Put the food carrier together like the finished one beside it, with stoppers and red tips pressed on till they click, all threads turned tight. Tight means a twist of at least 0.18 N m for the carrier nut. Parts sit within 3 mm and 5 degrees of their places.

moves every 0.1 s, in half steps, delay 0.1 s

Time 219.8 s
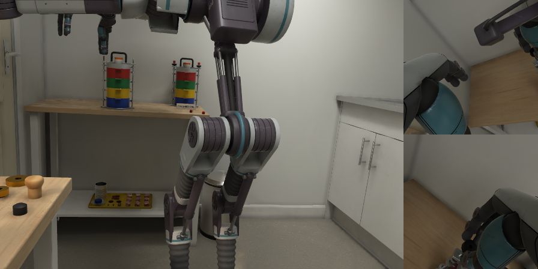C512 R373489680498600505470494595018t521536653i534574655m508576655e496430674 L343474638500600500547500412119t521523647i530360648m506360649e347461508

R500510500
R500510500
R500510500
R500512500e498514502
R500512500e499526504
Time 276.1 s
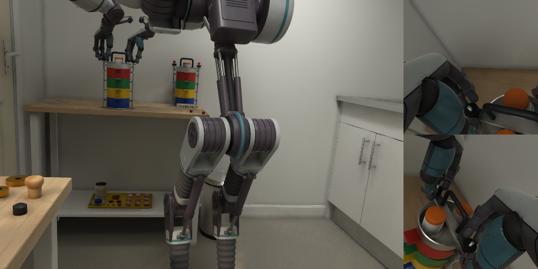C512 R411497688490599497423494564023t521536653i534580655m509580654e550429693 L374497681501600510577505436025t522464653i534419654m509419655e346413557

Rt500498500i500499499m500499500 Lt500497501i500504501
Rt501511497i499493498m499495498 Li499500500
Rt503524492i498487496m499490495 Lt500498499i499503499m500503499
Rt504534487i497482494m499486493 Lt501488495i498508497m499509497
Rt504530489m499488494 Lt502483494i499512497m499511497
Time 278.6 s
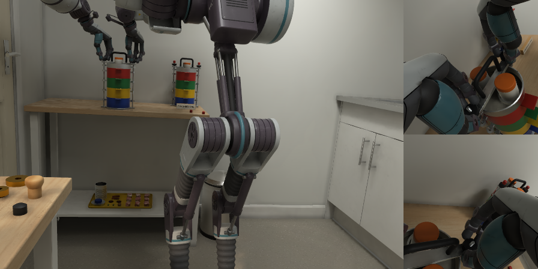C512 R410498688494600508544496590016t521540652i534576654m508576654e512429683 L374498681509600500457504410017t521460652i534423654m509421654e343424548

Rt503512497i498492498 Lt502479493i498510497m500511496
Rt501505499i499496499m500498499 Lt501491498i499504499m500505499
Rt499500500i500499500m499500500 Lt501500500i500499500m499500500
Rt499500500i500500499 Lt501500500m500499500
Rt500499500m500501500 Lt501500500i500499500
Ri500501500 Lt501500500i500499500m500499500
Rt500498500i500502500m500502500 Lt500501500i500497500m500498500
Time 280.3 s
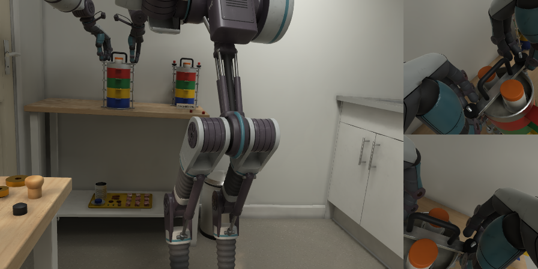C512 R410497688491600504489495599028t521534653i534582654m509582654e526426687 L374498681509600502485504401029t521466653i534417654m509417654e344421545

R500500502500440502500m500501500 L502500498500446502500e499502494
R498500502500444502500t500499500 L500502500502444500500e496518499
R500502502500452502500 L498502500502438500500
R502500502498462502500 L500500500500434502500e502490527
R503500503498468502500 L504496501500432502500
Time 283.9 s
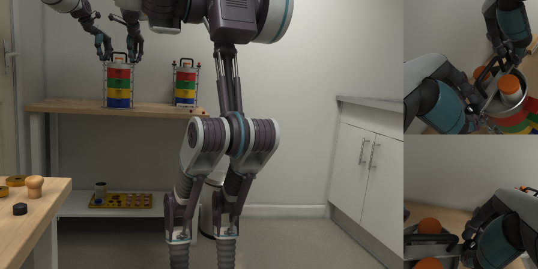C512 R410497688493599508539496592017t521539652i534575654m510578654e514429684 L373498681510600500459504409017t523460653i534421654m509424654e343424548

Lt500480493
Li498511497
Rt503520494
hold
Lt499481494m500507497
L502496498t499488496i498508497m500504498
hold
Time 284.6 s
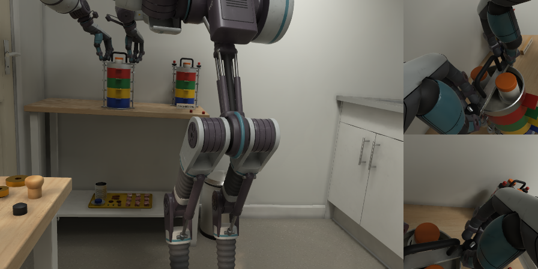C512 R410497688494599508543495590017t521539653i534575654m510578654e512429682 L374498681510600500457504410017t522460653i534422655m509424654e343424548

Lt499487496m500505498
Lt500483495i499510497m500507497
Lt501476492i498513496m500510496
Rt502517495i498492497m499491496 Lm499511496
Rt501508498i499496499m499496499 Lt500489497i499506498m500505498
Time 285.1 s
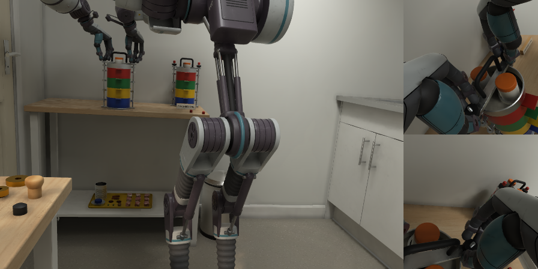C512 R410497688494599508543495590017t521539653i534575654m510578654e512429682 L374498681510600500457504410018t521460653i534422654m509424654e343424548

Rt500499500i501500500m500499500 Lt500501500i500499500m500499500
Ri500501500m500501500 Lt500501500
R500502498 Lt500501500i500499500m500499500
Rt500500499i499501500m500501500 Lt500501500i500499500m500499500
R500500498t500498500i500502500m500502500 Lt500502500i500498500m500498500
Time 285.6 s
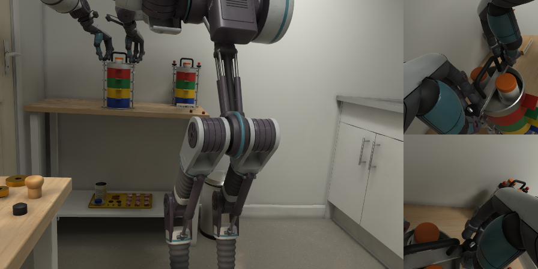C512 R410498688494599508543495590021t521537653i534578655m509580654e512429683 L374497681510600500457504410022t521463653i534420654m509421654e343424548

Rt500496500i500503500m500504500 Lt500503500i500498500m500498500
Lm500498500
Rt500499500m500501500 Li500501500
Ri500502500 Li500501500m500498500
R500500500500482502500 L500500500500490500500i500499500
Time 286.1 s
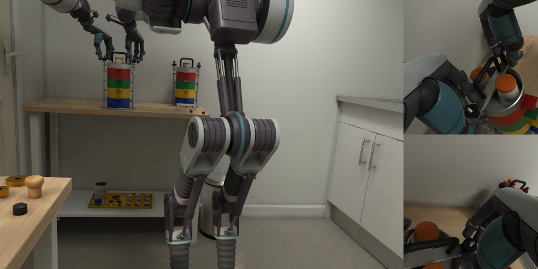C512 R410498688494600508543495590028t521534653i534580655m509583654e512429683 L374497681510600500457504410027t521466653i534418654m509419654e343424548

R502500502500458502500t500500501 L500502500500476500500t501501500i500499500
R505500503500428500500t500499501 L502500498500462502500
R506500501500404500500 L503498497500452502500
R506498501500406502500 L502498498500446500500e502486480
R504498501500424502500i499501500 L502500498500446500500
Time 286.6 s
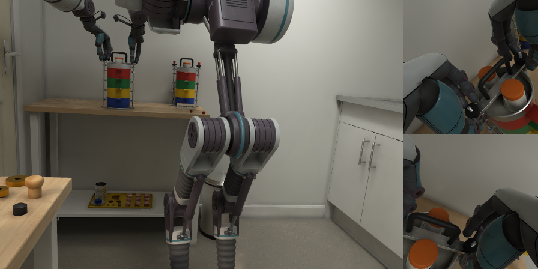C512 R410498688491600504489495599029t521533653i534582655m509582654e525426687 L374497681509600502485504401029t522466653i534418654m509418655e344421545

R500500502500438502500 L502502500500446502500
R500502502498444502500 L500502500500444502500e499504504
R502500502498452502500 L500500500500438502500e496518509
R502500502498460502500 L500500498502430502500
R502500502500464502500e536506506 L502498500502428502500
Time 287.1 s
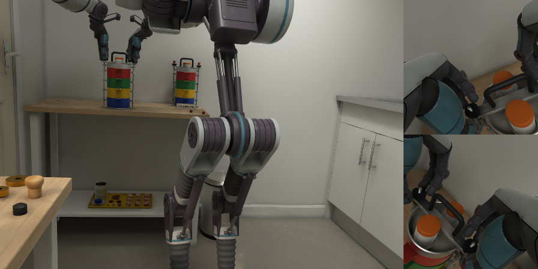C512 R411497688490600499442495581029t521533653i533583655m509582654e543427692 L374498681507600506536503407029t522466653i534418654m509417655e344421544

R500498502499466504500 L504498501502430502500
R502500502498466502500 L504500501500436502500
R502504502498476502500 L502502500498456502500
hold
L498502500498496502500
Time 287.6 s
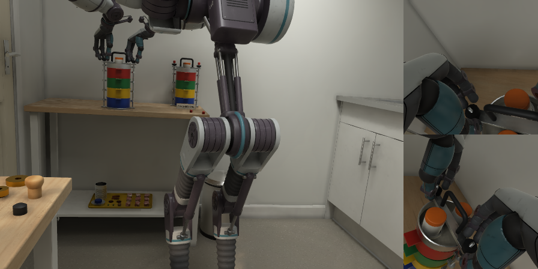C512 R411498688490599496423495564029t521533653i533583655m509582654e550429693 L375497681502600509577505436029t522466653i534418654m509417655e346414557

R497498497500500500500
hold
R500500500
L502500500
hold
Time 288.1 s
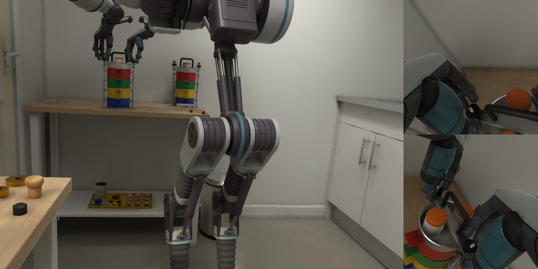C512 R411497688490599496423495564029t521533653i533583655m509582654e550429693 L374497681501600509577505437029t522466653i534418654m509417655e346413557

hold
L500500500
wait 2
Rt501502500i500499500m500499500 Lm500501500
Rt501506500i500495500m500496500 Lt500496500i500504500m500505500
Rm500495500
Rt500505500i500495500m500495500 Li500504500m500505500
Rt500504499i500499500m500499500 Lt500497500i500504500m500503500
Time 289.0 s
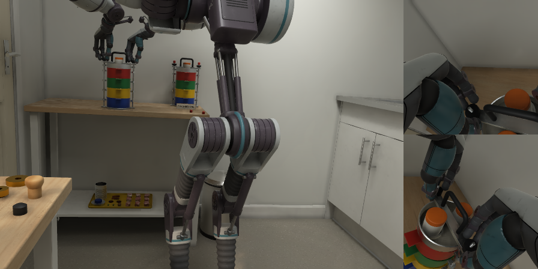C512 R411497688490599496423495564022t522537654i533579655m509579654e550429693 L374497681501600509577505437023t522464653i534420654m509421655e346413558

Rt501516495i499494498m499494497 Lt500497500i500499500m500501500
Rt503527490i499489495m499489494 Li499502499m500502499
Ri499489496 Lt501483495i498509497m499509496
Rt503526491i499489497m499487495 L500502500500502500500t503471489i498516495m499516493
R500498500500510500500t503529489i498488496m499486495 L500502502500514500500t503471489i498516495e493516484
R500498500502524500500 L499504504502532500500t503473490
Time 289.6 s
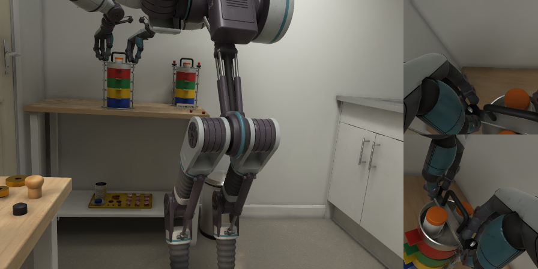C512 R411498688490599496423495564016t522540653i534575654m509577653e550429693 L374497681501600509576505435016t522460652i534423654m508424654e346414556

R500498500502530498500t502527490m500488495 L499504504502554498500t502475491i498514496
R500498500500530498500t502520494i498492498m500491497 L500504502500570498500t502477492i498512496m500512495
R500498500500532500500t502516495i498493498m500492497 L500504502500572498500t502479493i498511497e493520449
R500498500500536500500t502514496i499494498m500493497 L500504500500568498500t502481494i498510497m500510496
R502498500500540500500t502515496 L502504500500562498500t502483494i498509497
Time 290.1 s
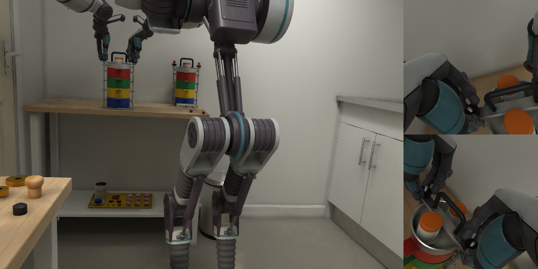C512 R411498688489599499443495582016t521540653i533576654m509578654e543427692 L374498681506600507534505406016t522460653i534423654m509424654e344420545

R500498500500546498500t501512497i499495499m500494498 L502504502500560498500t502484495m500509497
R500498500500558498500t501511497 L502504502500558498500t502485496i498508498m500508497
R498500500500568498500m500495498 L500504502500556498500t502484495e496518507
R498500498502576498500t501513496i499495498m500494497 L500504502500550498500t502482495i499508498m499509497e495528513
R498500498502584498500t501514496i499494498e403498468 L502504500500544498500
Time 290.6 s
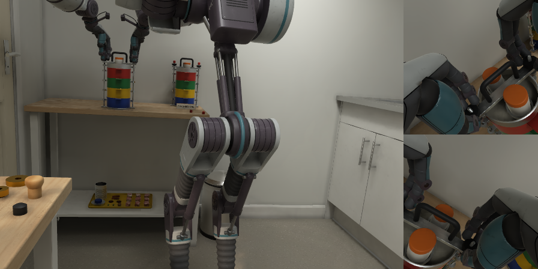C512 R411498688490599503490496599017t521539653i534576655m509578654e527427688 L374498681509600503483504401017t522461653i533423654m509425654e343423545

R498500498500580498500 L502504500500538500500t501483495m500508497
R500498500500564498500t502516495i498493497m499492497 L502504502500534500500t501484495m500507497
R500498500500542498500t502517495m499491497 L504502501500526498500t501485496i498507498
Ri498492498 Lt501486496m500506498
Rt502513497i499494499m500494498 Li499506498
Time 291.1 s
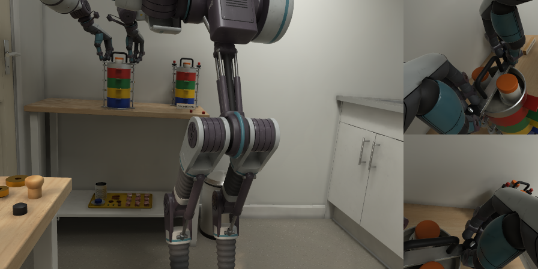C512 R410498688493599508542495591016t521540653i533576654m509578654e513428683 L374498682510600501457505410016t522461653i534424654m509425654e343425548

R502498498500500498500t502514496i499494498m500493497 Lt500486496i499506498
Rt502513496 Lt500487496
Rt501514496i499493498
Rt501511497i499494499m500494498
Rt501512496i499494498 L500500500500500500500
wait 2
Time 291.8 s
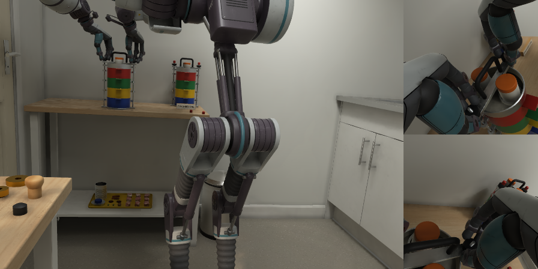C512 R410498688494599509544495590018t522539653i534577654m509578655e512428682 L374497682510599501456506410019t522462653i534423655m509424655e343426549

hold
Rt501508498i499496499m500496499 Lt501492498i499503499m500504498
Rt500501500i500499500m500499500 Lt500499500i500501500m500501500
Rt500499500i500501500m500501500 Lt500501500i500499500m500499500
hold
Rt500499500i500501500m500501500 Lt500501500i500499500m500499500
Ri500501500m500501500 Li500499500m500499500
Rt500497500i500503500m500504500 Lt500504500i500496500m500495500
Ri500504500 Lt500504500i500495500
Li500497500m500495500
Rt500498500i500501500m500500499 Lt500501500m500497500
R500500500500492500500m500499500 L500500500500494500500
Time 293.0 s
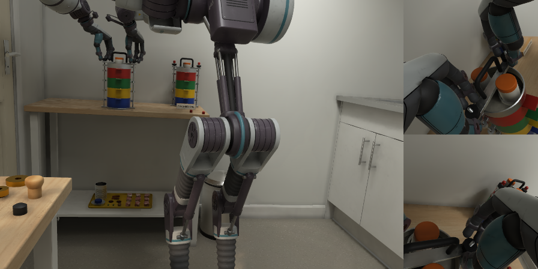C512 R410497688494599508544495590027t521535653i534582654m509583654e512428682 L374498682510599501456506410029t521467653i534417655m509418655e343426549

R502500500500468500500 L502502498498482502500
R503500503500440500500t500499500i500501500 L502504498498468502500
R505500503500412500500 L504502499500456500500
R505500503498404502500 L504500499500450500500
R506498501498416502500m500501500 L502498498500446500500
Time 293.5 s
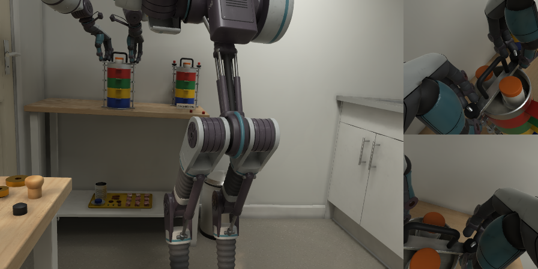C512 R410498688492600505497494600028t521534653i534583654m509582654e528425688 L374498682510599503480505402030t521467653i534418655m509417655e343423545

R504498501500434502500 L502498498500446502500e502488490
R500500502500442502500 L500500498500444502500
R498502502498450502500 L498502498500442502500e501496506
R500500502498458502500 L500500500502436500500
R502500502500464502500 L502500500502432502500
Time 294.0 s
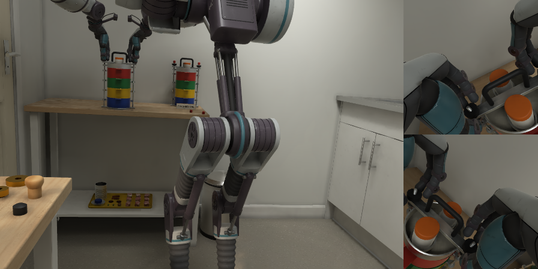C512 R411498688491600500449495586029t521534653i534583654m509583654e541426691 L374498681507600506524504403030t521467653i534418655m509417655e344420544

R502498502500466502500 L503498503500432502500
R502500502498466502500 L503500503500434502500
R502500502498470502500 L502502500500444502500e513472560
R500502502500482502500 L502500500500466502500
L500500500498488502500
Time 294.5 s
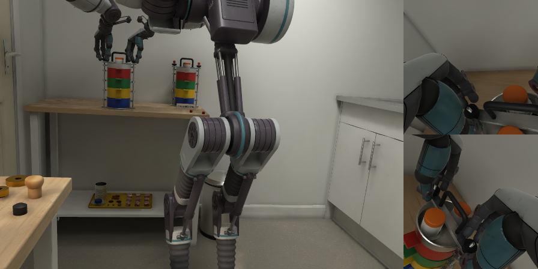C512 R411497688491600497424495565029t521534653i534583654m509583654e550428693 L375498682502599511575506434030t521467653i534418655m509417655e346413557

hold
hold
hold
Rm500499500 Lt500499500i500501500m500501500
Rt500504500i500497500m500496500 Lt500496500i500504500m500505500
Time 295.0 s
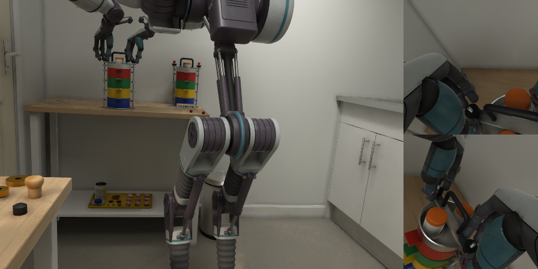C512 R411497688490599497424494564029t521534653i534583654m509583654e550429693 L374498681501600510576505436030t521467653i534418655m509417655e347413558

Ri500496500m500495500 Lt500495500i500505500m500506500
Rt500504500i500496500m500495500 Li500505500m500506500
Rt500499500i500496500m500496500 Lt500499500i500504500
Rt500502500i499500500m500499500 Lt501490497i499504498m500505497
Rt502517495i498494498m500493497 Lt502476492i498510496m499512494
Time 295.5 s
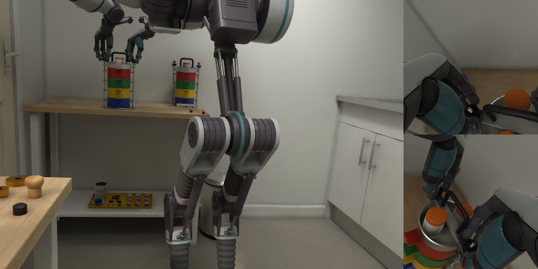C512 R411497688490599497424494564022t521535653i534578654m509578655e550429693 L374498682501600510576505436021t522464653i534423655m509422655e347413558

Rt502523493i498491497m500491496 Lt503467487i497514494m499516492
Rt502518495i499493498m500493497
R500498500498510500500t502519494i499492497m499492496 L500498500500518500500t503468488i498515495m499516493
R500498500498524500500t502522493i499490497m499490496 L498498498498542500500t503469488
R498498500500532500500 L497498497500560500500t503470488i498514495
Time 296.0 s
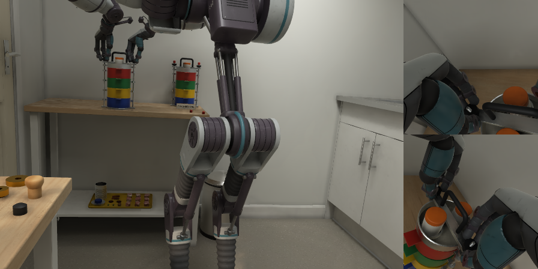C512 R411498688490599496429495570017t521539653i533577654m508576654e549428693 L375498681502600508567505426016t522460652i534424654m508423654e346414554

R500498500500534500500t502524492i499489497m500489496 L498498498500566498500t503472490i497513496m499515494
R500498500500534500500t503527490i498488496m500488495 L498498500500568498500t502475491i497512496m500513494
R500498500500536500500t503529489i498487496m499487494 L498500500500566498500t502477492i498512496m500513495
R500498500500544498500t502524492i498490497m499489496 L498500500500562498500t501479493i498511496m500512495
R498498498500552498500t502525491i498489496m499489495 L498500500500558498500t501480494i498510497
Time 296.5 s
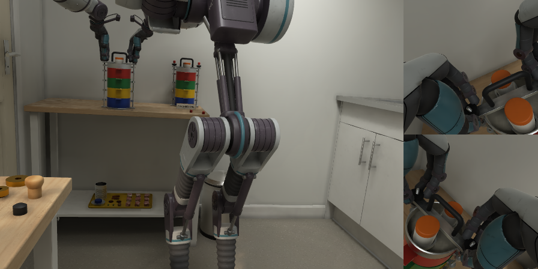C512 R411498688489599499451495587016t522539652i534576654m508576654e543428692 L374498681506600505520504402017t522460652i534424654m509423654e344419545

R498498500500556498500 L500500502500556498500t501481494m500511496
R498498498500570498500t502524492i498490497e421490478 L500500502500554498500t501481494i498509497
R498498498500592498500t502523492i498491497m500490496 L500500502498554498500m500510496
R497498497503596497500t501522493m500491496 L498500500498550498500t501481494
R497498497501580496500t501521493 L500500500500542498500
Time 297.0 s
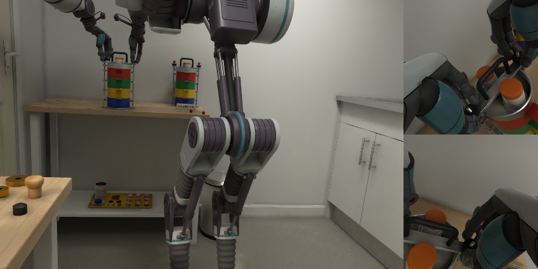C512 R411498688491599506522496597016t522539653i534576654m508576654e520427685 L374498681509600501468504405018t521461653i533424654m509423654e343423547

R498498498501552496500i498491497 L500498500500528498500
R500498498500524498500t501520493 L502498500500514500500
hold
Rt500514496i499494498m500493497
Rt501516495i499493498 Lt502480493m499511495
Rt501519494i499491497m500491496
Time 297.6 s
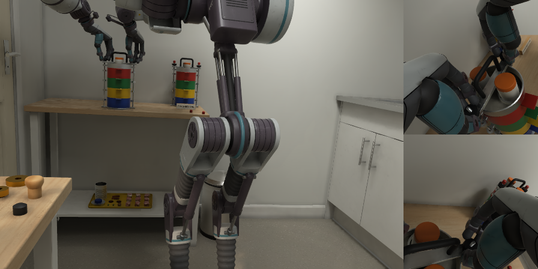C512 R410498688494600508544496590016t522540653i534577654m508577654e512429682 L374498681509600500456504410017t521461652i533424654m508423654e343424549

Rt501517495i499492498m500492497
Rt500515496 L500496498t502479493i499510497
Ri498493498 Lt502477492m500512495
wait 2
Rt500510497i499495498m500495498 Lt501484495i498507498m500508497
Rt500503499i500499499m500498499 Lt500495499i499502499m500503499
Rt500499500i501500500m500501500 Lt500501500i500499500m499500500
Ri500501500 Lm500500499
Rt500499500m500501500 Lt500501500i500499500m500500499
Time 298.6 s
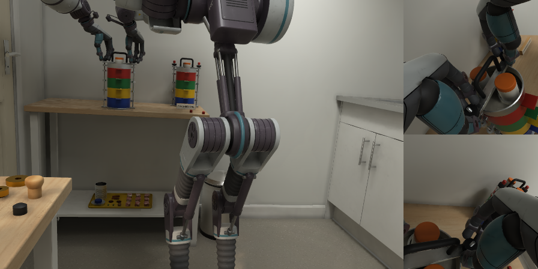C512 R410498688494600508544496590021t522538653i534579654m508578654e512429682 L374498681509600500456504410021t521463653i534422654m509421654e343424549

Rt500499500i499501500m500501500 Lm500499500
Rt500497500i500503500m500503500 Lt500503500i500497500m500497500
Rt500497500i500503500m500504500 Li500497500
Ri500503500 Li500498500
Ri500501500m500501500 Li500499500
R502500500500494500500t500499500 L500502500500496500500i500499500
R502500502500474500500 L500502500500484500500i500498500
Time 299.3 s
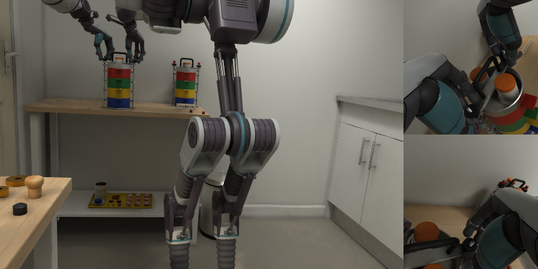C512 R411498688494600508544496590027t522534653i534583654m508582654e512429682 L374498681509600500456504410027t521466653i534419654m509418654e343424549

R502500502500448500500m501501500 L500500500500470500500t500501500
R503500503500418502500 L502498498500458500500
R506500501500402502500 L502498498500450500500m500499500
R508498502500412502500 L504498499500448502500e504478482
R504498501500430502500 L502500498500446502500
